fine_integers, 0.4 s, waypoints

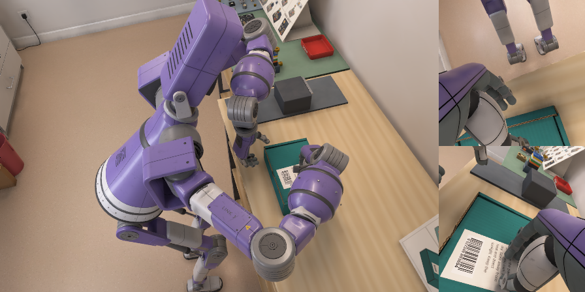R 438 -139 951, -7 1 -100, 13 99 0, 28, tips 14 27 124, 21 65 126, 3 75 129, -12 66 122. L 310 -61 1006, 64 18 -75, 71 22 67, 52, tips 15 -14 124, 21 -80 125, 4 -80 125, -12 -81 122. Base. Camera 159 -756 1898, 3 64 -77, 98 -16 -10
43801,-13901,95098,-2013,-30663,-111,2787,1444,2719,12445,2115,6495,12559,349,7517,12924,-1247,6567,12194,30972,-6083,100616,15454,20718,7794,5175,1515,-1353,12443,2122,-8022,12523,381,-8033,12506,-1239,-8095,12164,0,0,0

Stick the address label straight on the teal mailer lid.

41723,-13980,94073,-2014,-30628,-98,2144,1524,2799,12452,2104,6439,12579,424,6414,12594,-1249,6561,12197,32417,3359,102802,12404,24425,7986,9600,1511,1266,12262,2126,-10576,12444,378,-10650,12522,-1243,-10438,12186,-12,-17,-1
